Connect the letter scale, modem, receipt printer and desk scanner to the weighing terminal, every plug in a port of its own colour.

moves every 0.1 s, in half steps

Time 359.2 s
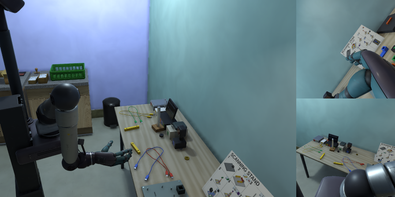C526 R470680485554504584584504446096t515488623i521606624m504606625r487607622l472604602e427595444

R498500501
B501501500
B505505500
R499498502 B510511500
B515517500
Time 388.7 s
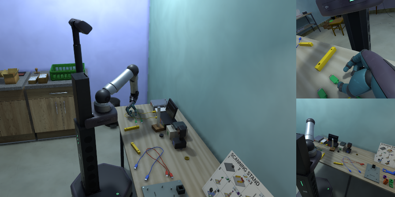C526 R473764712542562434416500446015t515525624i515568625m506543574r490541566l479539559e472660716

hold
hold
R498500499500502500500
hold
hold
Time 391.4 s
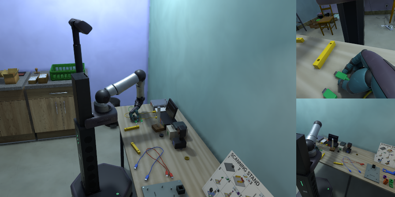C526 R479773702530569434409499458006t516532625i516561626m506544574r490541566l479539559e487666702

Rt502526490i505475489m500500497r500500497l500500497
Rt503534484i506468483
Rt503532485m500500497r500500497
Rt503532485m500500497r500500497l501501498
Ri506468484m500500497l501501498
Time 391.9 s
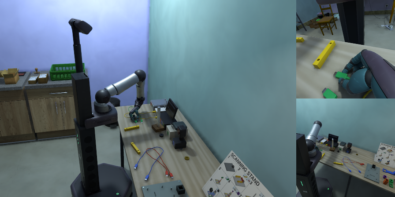C526 R479773702530569434409500458002t516535624i516560625m506544570r490540561l479540556e487666702

Rt501524490i504474489m500500497r500500497l501501498
R501496498t502525489m500500497l500500498
R501488498t501518494i503480492m500500497r500501497l500500498
R502476492499498498500t501513496i502483494m500500497l500500498
R508464486495492496500m500500497r500501497l500501498
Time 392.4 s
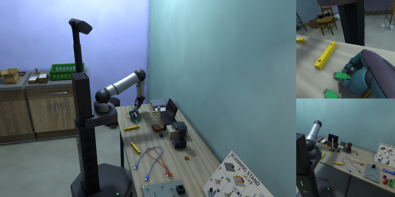C526 R480771702531569434409500458003t515534624i517561626m506544565r490541558l479541552e487665702

R517452476491484494500
R526440464486474492500t503515495i501484494m500501498r499501499l500501499
R538436446486462490500
R551440427486448490500t503518493i502481492r500502499
R562454411489438493500t503522492i504478491r500501499
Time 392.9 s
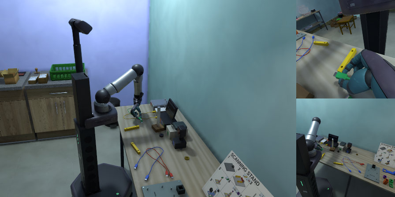C526 R489758692552561439424501435004t516534624i516560625m506545563r490543556l478542551e483654700

R567474400493430496500t504525490i505475489
R571488393497426497500t504528488i505472487
R572496389499424498500t504531486i504469484
R572498389500424500500t505532485i507468484
R572498389500424500500
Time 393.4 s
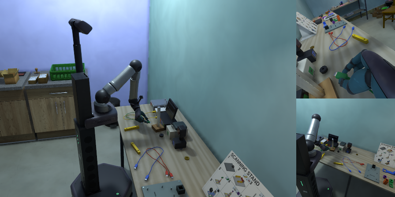C526 R506756670578558475469500405003t516534624i516560625m506545563r490543556l478542551e479644694

R573500393499426502500
R569504399499432504500
R571512405500436506500
R578524411499438510500
R579536422498444516500
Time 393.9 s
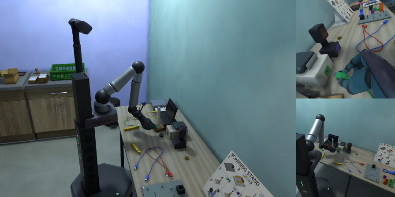C526 R523758652578561515519499402003t517535624i516560625m506545563r490543556l478542551e484643684

R571542438497456518500
R557540458496468515500e532522453
R543532472497478512500e520518472
R529522483497486510500e512512485
R515510490t504530486i507469484e505506491
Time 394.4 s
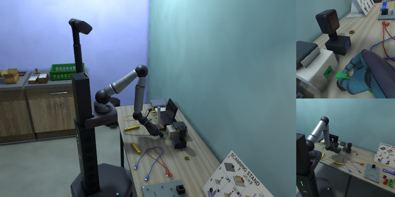C526 R533766645567569528539500408003t517535624i516560625m506545563r490543556l478542551e491647674

Rt503523491i505476489l500500499e502502494
Rt502514495i503484494m500500499r500501499
hold
hold
R508502508493504494500
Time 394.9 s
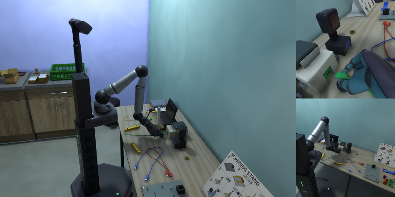C526 R534766644566569528539500408004t517534624i516560626m506545562r490544555l478542550e491647673

R516504517488508491500
R520504518490508491500
R516500511
R512500503
R510500501
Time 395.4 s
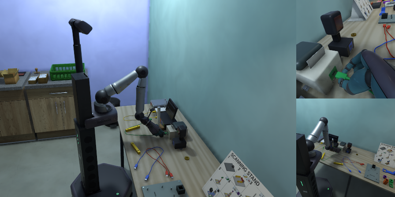C526 R537767647570568522535494407004t517534624i516560626m506545562r490544555l478542550e492651679

R512500503
R512498503
Rt501516495i502482493m500500501r500500501l500500501
Rt502519494i503479492
Rt503523492i505476490
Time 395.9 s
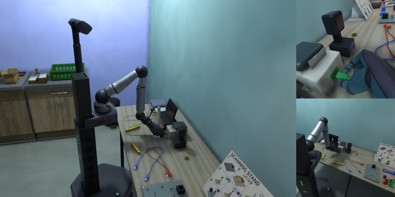C526 R539767647570568522535494407004t516534624i515560625m506545562r490544556l478542551e491650679

Rt504526490i505474488
Rt504529488i506471486l501500500
R505498504t505532485i507468483
R513498506
R520498510
R522498518
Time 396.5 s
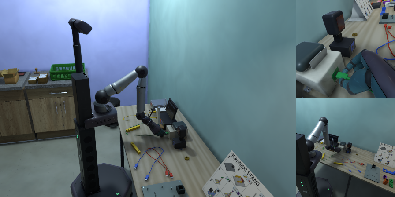C526 R540767647570568521535494406002t516535624i516560625m506545562r490544556l478542551e491650679

R522498525
R519500522
R518500517501498498500t505529487
R512500508t504529486i507466483
R506500500
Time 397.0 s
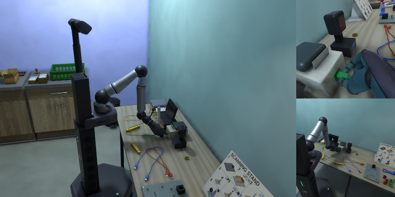C526 R540767648570568520534493406002t515536623i515562626m506545563r490544556l478542551e491650680

R506500500
R506500500
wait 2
R504500501t503523490i505474489
R500498500t501508498i502491498
R496496499t500499500i500501500
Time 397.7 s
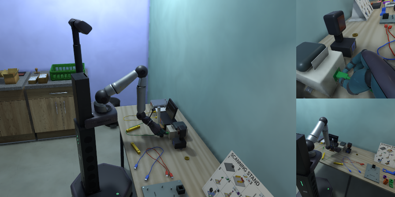C526 R540767648570568521534493406003t516535624i515562626m506545563r490544556l478542551e491650679

R493492496t500497500i500503500
R478480490509498496500t500496500i500505500
R458466486516502494500t500486500i500512499m500499505r500498503l501498502
R436458499516518494500i500509499m500499504r500499503l501497503
R421460518509538496500t500492500i500505500m500498508r500499505l500498506
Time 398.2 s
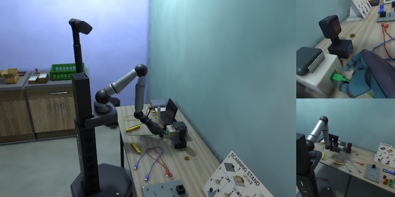C526 R534762646573564524532499405020t515523624i515573625m506544566r490542558l479540553e489645676

R414464541502554499500m500500506r500499503
R414468551500562500500m500500506r500497504l500500503e444462559
R424474566499568498500r500498504l501500502e462472533
R435482580499574498500m500500502e479490523
R451492595499578496500l500500502e494512529
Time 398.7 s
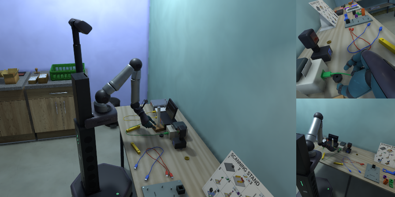C526 R518755656578562489487499401022t515521624i515573626m506543574r490540564l479539558e479638686

R461496603499582496500r500501502
R477502608499582496500l500500501
R493504608499582496500r500500501
R516506593499572498500
R537508570499560498500
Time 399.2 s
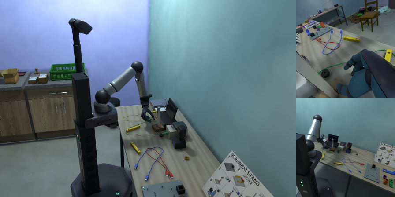C526 R514754677561559446434500425022t515521624i515573626m506543574r490540566l479539560e483648693

R546508546499542498500
R543506526499528498500
R529504514501516498500
hold
R504500501500502500500
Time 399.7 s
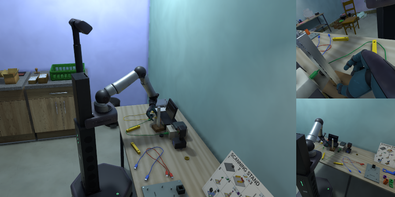C526 R521756683548557434419500441022t515521624i515573626m506543574r490540566l479539560e488657695

R501500498
hold
hold
hold
R511510484
R521522468
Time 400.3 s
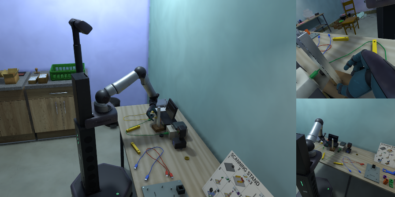C526 R522756683548557434419500441022t515521624i515573626m506543574r490540566l479539560e488658695

R528528460
R525526463
R518518474
R511512482
hold
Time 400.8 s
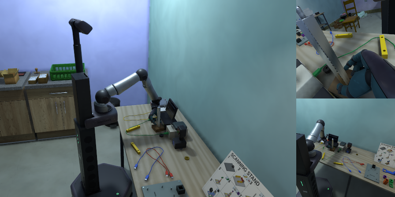C526 R527761676548557433419500441022t515521624i515573626m506543574r490540566l479539560e491661693

R504502495
hold
hold
R499498498
Rt500504501i500495500
hold
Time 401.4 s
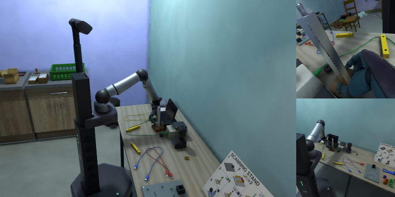C526 R527762676548557434419500441021t515521624i515573626m506543574r490540566l479539560e491662692

Rt500504500i500494500
Rt500505500i500494500
Rt500505500i500494500
Rt500504500i500494500
Rt499505500i500494500
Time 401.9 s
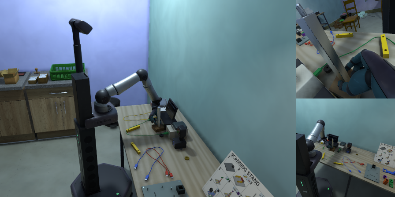C526 R527761676548557434419500441010t516529625i516564626m506543574r490540566l479539560e491661692

Rt499505500i500493500
R499498498t500501499i500497499
R496498493501498498500t501513496i502485495m500500499r500500498l500500499
R492500483501494498500t503525490i505474488m500500497r500500497l501500497
R487500472500490500500t504534485i506467483r500500497
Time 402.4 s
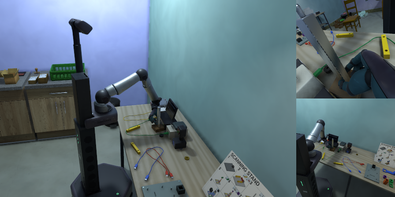C526 R527761675549557434420500440006t515530624i515560626m506544573r490540565l479539558e491661692

R482498460500486500500m500500497r500500497l501501497
R477498448500484500500i506468484m500500497r500500497l501500497
R473498441500482500500m500500497r500500497l500500498
R472498436500480500500m500500497r500500497l500500498
R472498436500478500500
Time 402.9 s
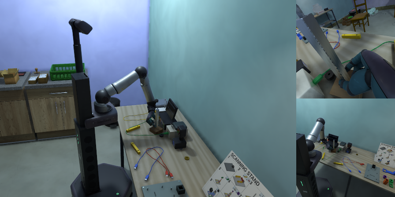C526 R522761665557557441428500431005t515532624i516560626m506544568r491540560l479539554e489654689

R474500443500480500500t505532486i506467483m500500497r500501497l500501498
R478500452500484500500
R482500466500488500500m500500497l500501498
R488498476r499501499
R494498486499496502500
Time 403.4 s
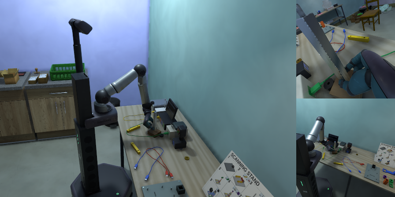C526 R518761656564557448437500423005t515532624i516560626m507544564r490541557l479541552e488650688

Rm500501498r499501499l500501499
hold
hold
R499500498t505532486r500502499
Rt504525491i505474489r500501500
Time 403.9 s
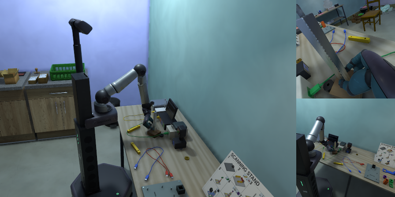C526 R518761655564557448437500422005t515532624i516560626m507545562r490542556l478542551e488650687

Rt501509498i501491497
R500498500t500499500i500501500r500499500
Rt500497500i500503500r500499500
Rt500496500i500505500
Rt500493500i500507500m500499505r500499504l500498504
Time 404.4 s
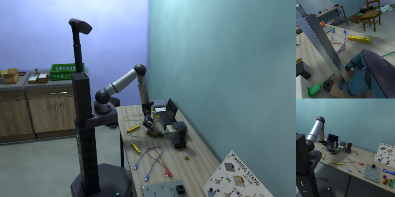C526 R518761655564557448437500422011t515528624i515564626m507545562r490542556l478542551e488650688

Rt500496500i500506499m500499504l500499503
Ri499502499m500499509r500499507l501498505
Rt501501500
R496498499i500499500m500500506r500500504l500500502
R491492502t500501500r500500502l500500502
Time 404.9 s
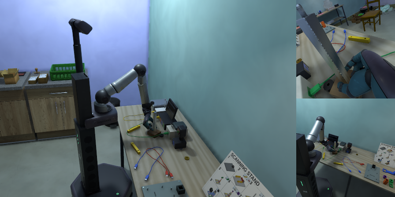C526 R518761655564557448437500422016t515525624i515569625m507543572r490540564l479539556e487650688

R480478513502500501500r500500502
R468464525504498501500l501499503
R460454541503486503500r500500501l500500502
R456456554501470502500l500500501
R457470567500452500500
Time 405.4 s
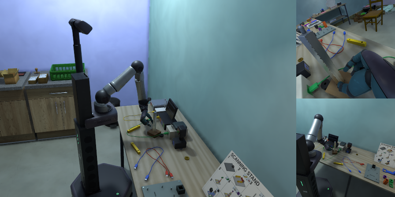C526 R513755660565559452441500419015t515525624i515568625m507543573r490540566l478539559e481642689

R459490576500440500500
R462508577500432500500
R469520575499430502500
R472528573499428502500
R474532572501428502500
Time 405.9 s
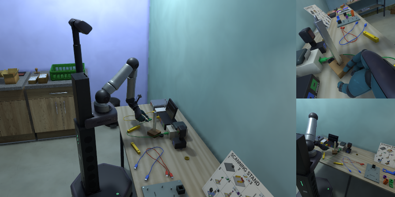C526 R505756680580559491489499401015t515525624i515568625m507543573r490540566l478539559e472642701

R475534570500428506500
R475532568499432510500m500500501
R480530559496442514500
R485524546495456517500
R490518530493470517500
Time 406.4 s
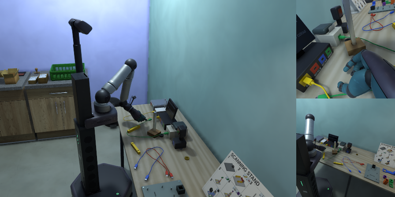C526 R500763695571565526535499406015t515525624i515568625m507543574r490540566l478539559e468646709

R493512519496480514500
R495508509498488508500
hold
hold
R501498498
hold
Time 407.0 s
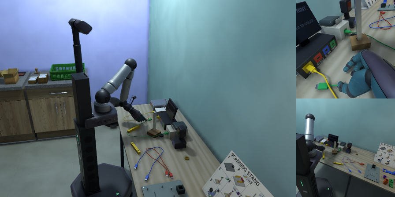C526 R499765699564570531544500410015t515525624i515568625m507543574r490540566l478539559e468645708

R501500498
R501506498499500502500
R500516500499498504500
R501526502496496505500
R503534505496496507500
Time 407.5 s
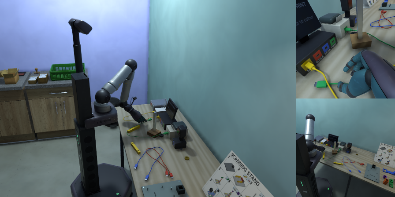C526 R499768699562572531545500411015t515525624i515568625m507543574r490540566l478539559e469647709

R509532513496496505500
R515526521498496506500
R521514529
R525506532
R528500533500500500500
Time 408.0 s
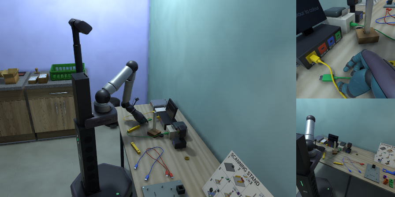C526 R503773705559574531547500412015t515525624i515568625m507543574r490540566l478539559e471650710

R531498531
R528500526
R524500519
R516500511
R511502507
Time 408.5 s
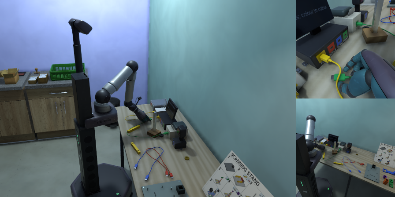C526 R508773710559574531547500412015t515526624i515568625m507543574r490540566l478539559e471650709

hold
hold
hold
Rt500504500i500496500
R502500499
Ri500496500
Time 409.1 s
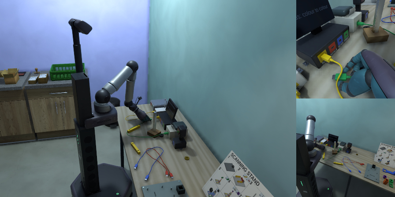C526 R509773710559574532547500412011t516528624i515565625m507543574r490540566l478539559e472650709

Rt499504500i500496500
Rt499504500i500496500
Rt499504500i500496500
Rt499505500i500496500
Rt499501500i500499500
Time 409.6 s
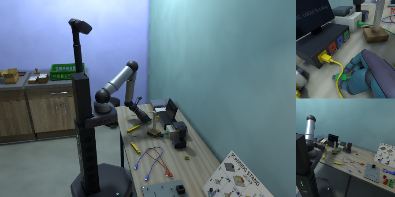C526 R509773710559574532547500412006t516530625i515561626m507543574r490540566l478539559e472650709

Rt500514496i502487496m500500499r500500499l501500499
Rt502527490i505475490m500500497r500500497l501500497
Rt502531487i505472487
Rt501523492i504480492m500500497r500500497l501500497
Rt500517495i502486495m500500497r500500497l501501498
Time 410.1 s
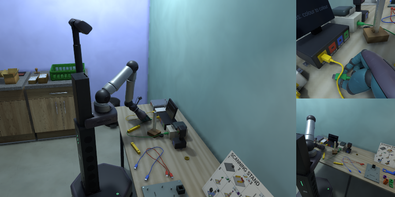C526 R509773710559574531547500412003t516532625i518559625m507543571r490540562l479539556e472650709

Rm500500497l501501498
Ri501485494m500500497r500500497l500500498
R499492498t500519494i503483494m500500497l500500498
R497486495t501517494i503484494m500500497r500501497l500500498
R491484481497500503500m500500497l500501498
